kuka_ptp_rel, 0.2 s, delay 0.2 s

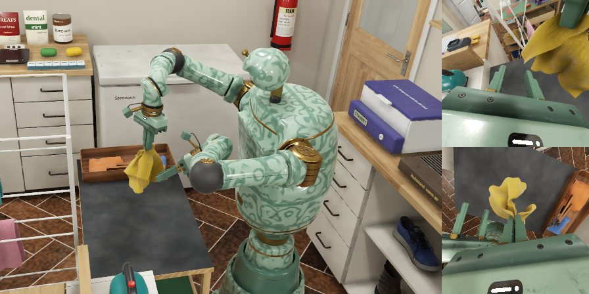R joints 121 21 -95 95 142 -110 78, 475 -59 284, 9 0 -100, 51 -86 5, 3. L joints 105 15 -104 135 85 -140 141, 447 39 222, 89 0 -46, -23 -87 -45, 40. Torso joints 318. Base. Camera 712 1371 1132, -28 -82 -50, -96 28 8

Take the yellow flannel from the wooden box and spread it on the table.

R: PTP_REL {A1 0.01, A2 -0.05, A3 -0.01, A4 -0.04, A5 0.01, A6 0.00, A7 0.01}
R: GRIP(4.2)
L: PTP_REL {A1 0.50, A2 -1.52, A3 -0.67, A4 -0.83, A5 0.96, A6 -1.29, A7 2.67}
